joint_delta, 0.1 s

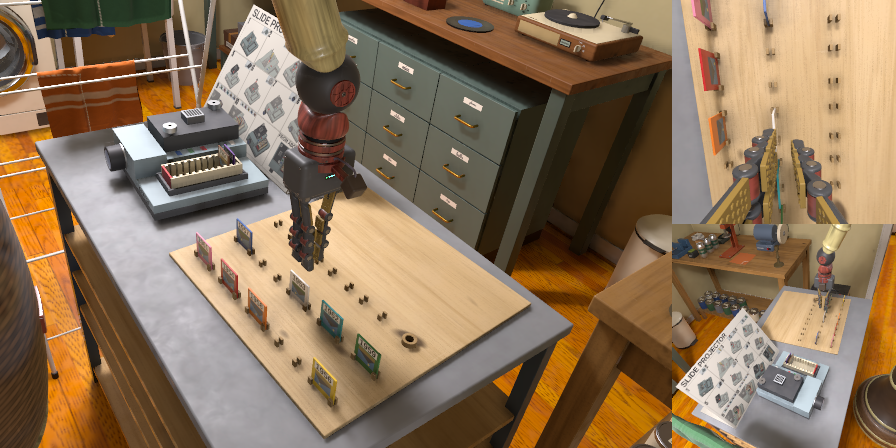R joints -2 34 34 89 2 22 -99, 581 22 113, 0 1 -100, 99 15 0, 15. Torso joints 396. Base. Camera 226 -590 671, 44 68 -58, 87 -48 10

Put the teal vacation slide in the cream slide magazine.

R550504500495486501459500 B500500500
